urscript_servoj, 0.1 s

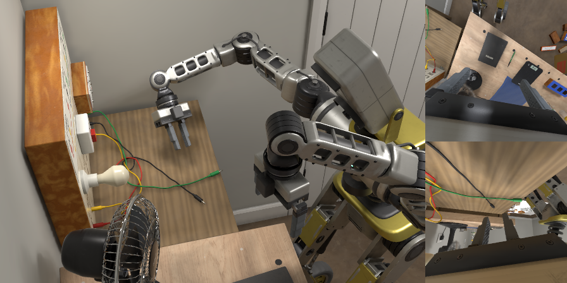R joints 97 89 -109 81 142 -85 -117, 366 -421 97, 7 76 -64, -97 -10 -22, 28. L joints 151 12 -132 48 -32 115 -153, 437 162 472, 0 0 -100, 0 100 0, 110. Torso joints 358. Base. Camera 870 705 1367, -33 -61 -72, -87 50 -2
servoj([1.6989, 1.5536, -1.9015, 1.4155, 2.4790, -1.4812, -2.0487]) # right
rq_move(189) # right
servoj([2.6295, 0.2027, -2.2958, 0.8371, -0.5643, 2.0116, -2.6697]) # left
rq_move(0) # left
set_torso([0.358])
set_base([0.000, 0.000, 0.0000])

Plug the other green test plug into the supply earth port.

servoj([1.6776, 1.4925, -1.8981, 1.4183, 2.4684, -1.5601, -2.1131]) # right
set_base([0.000, 0.000, 0.0003])
